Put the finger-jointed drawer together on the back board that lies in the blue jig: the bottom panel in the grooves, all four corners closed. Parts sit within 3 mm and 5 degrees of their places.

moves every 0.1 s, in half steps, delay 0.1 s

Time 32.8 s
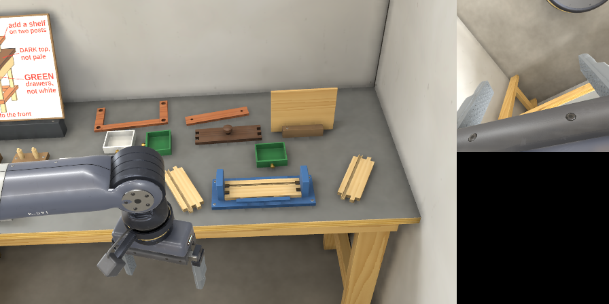C544 R465673352500600500403500524110e383601341

hold
B502498500
B507493500
R501500501 B515485500
B522478500
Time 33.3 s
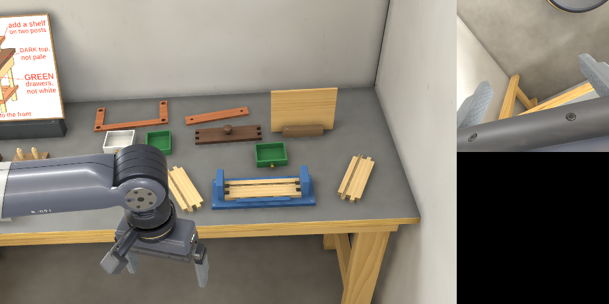C544 R467673354501600500403501524110e384601342

B528472500
B534466500
B538462500
B541458499
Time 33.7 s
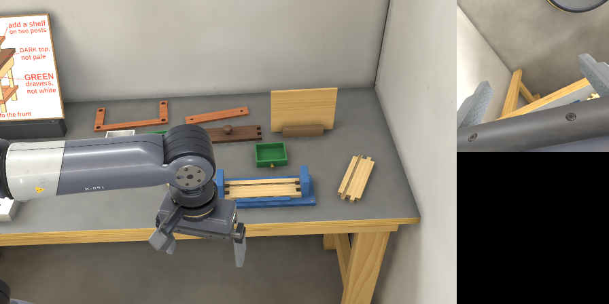C544 R484673364500600500403500524110e399601351

B545455499
B547454500
B548453500
B547453500
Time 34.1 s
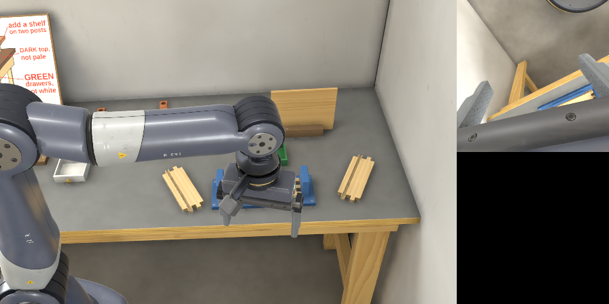C544 R508673378500600500403500524110e422601365

B545454500
B541459500
B537463500
B532467500
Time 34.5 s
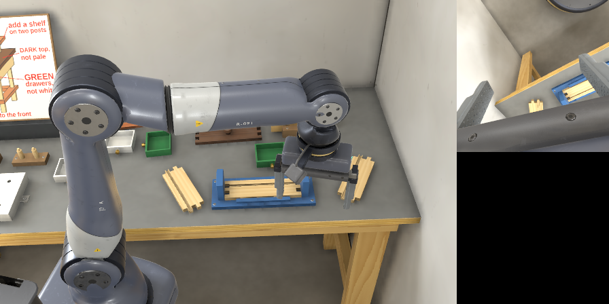C544 R532674392500600500403500524110e447601379

B527472500
B521479499
B514486499
B507493500
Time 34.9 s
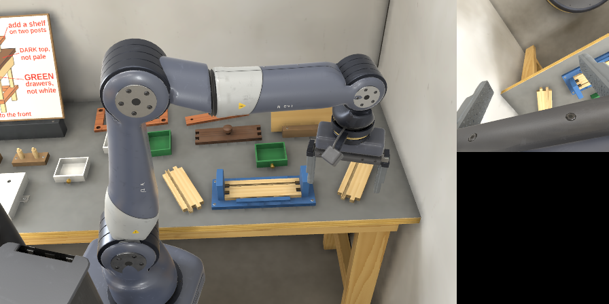C544 R545674400500600499403500525110e462601388

hold
hold
hold
hold
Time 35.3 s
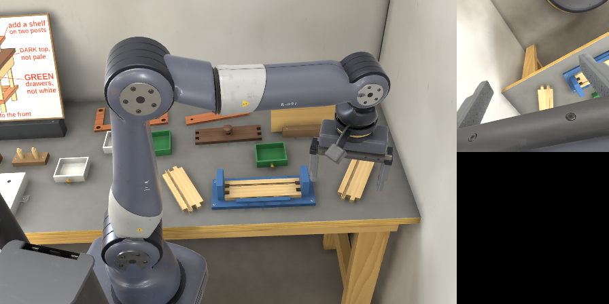C544 R546673400500600500403500525110e464601389

R479490519500504497472
R458482538501512496500
R445490549501522490500
R443506554501530487500
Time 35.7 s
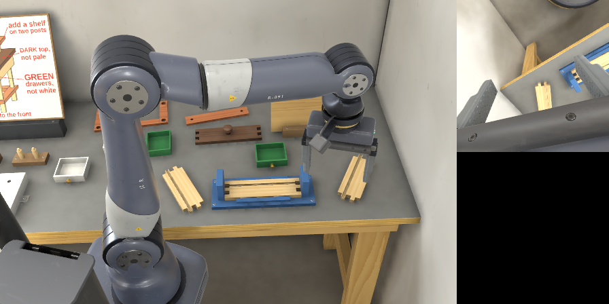C544 R540671406503600500405503531095e459600389

R443514554501534487500
R446518551503536486500
R447520549503534486500
R447520546504534487500
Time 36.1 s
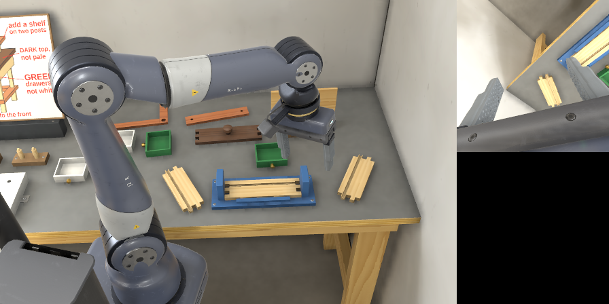C544 R528675417514599498417513554082e445599387

R449522548504536487500
R449522548503536486500
R447524546501534487500
R447526546504534487500
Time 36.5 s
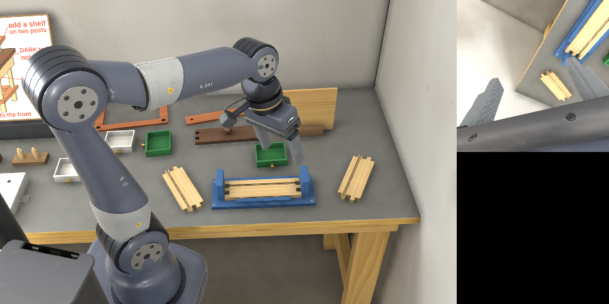C544 R517680428524597495436520574082e439599383

R447526546504534487500
R447526546503536486500
R449528545503536486500
R447528544503536489500
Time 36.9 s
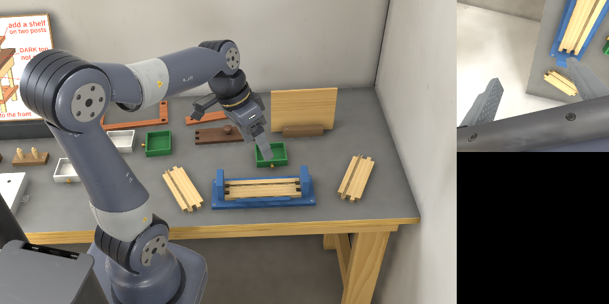C544 R505685438533594489460524588082e440599382

R447528544503536489500
R450530544503534486500
R450530544503534486500
R449528542504536487500
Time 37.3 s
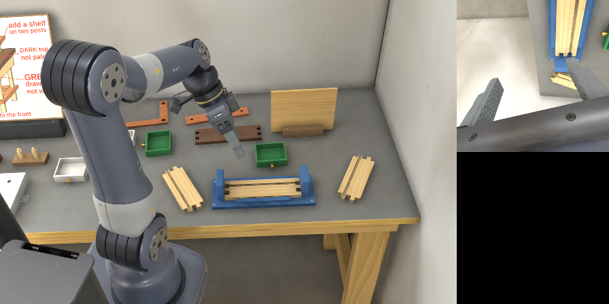C544 R494692448539590481487526596082e444599389

R449530542504536487500
R449530542503536486500
R450532541503534486500
R449532539504534487500
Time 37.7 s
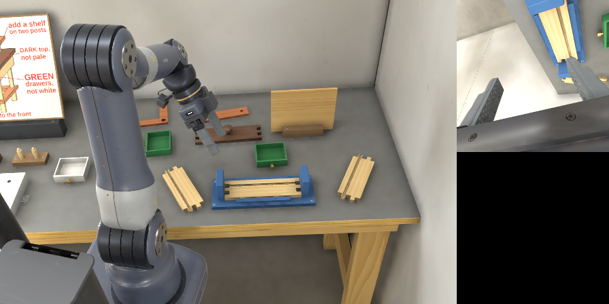C544 R482698458542586471516524596082e446601404

R447532541504536487500
R449532539501536487500
R449534539501536487500
R449534539503534486500
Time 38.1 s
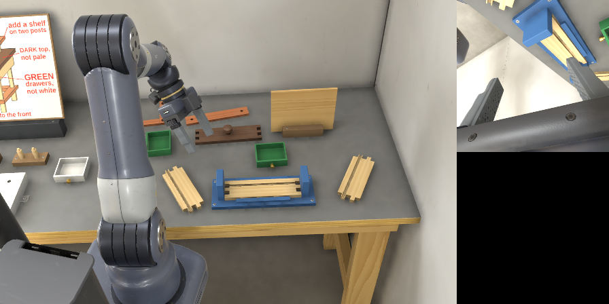C544 R471706467542582461544520588082e445606421

R449536539503534486500
R449536539504534487500
R448536537504534487500
R447538535503534486500
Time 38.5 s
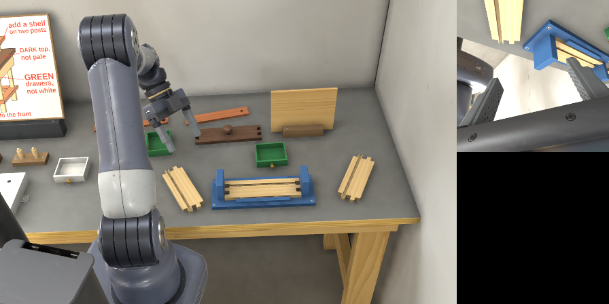C544 R459714476539578452567512574082e440614437

R448540537503534486500
R450546535501534487500
R451558528501530490500
R458570518503524491500
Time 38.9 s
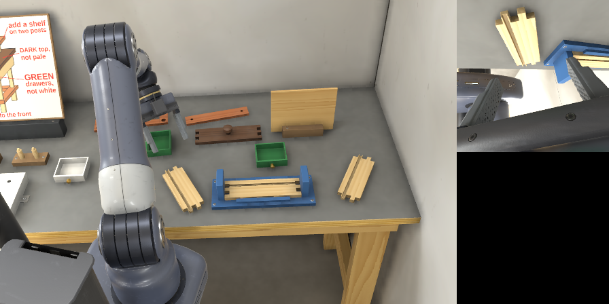C544 R447724485534575443584503554082e436626451

R480562495503514494500
R505546477
R511524480
hold
